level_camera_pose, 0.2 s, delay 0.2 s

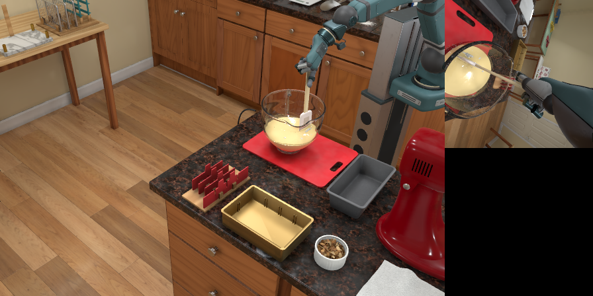R 239 700 1368, -74 62 27, -17 21 -96, 0, tips 66 95 79, 22 46 58, 5 45 53. Base. Camera 1915, 1 60 80, 100 -1 0
R560675592426562527483521404000t500500500i500500500m500500500 B500500500

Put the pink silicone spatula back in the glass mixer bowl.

R549673597420552529484527405000t499500500i500502497m500503499
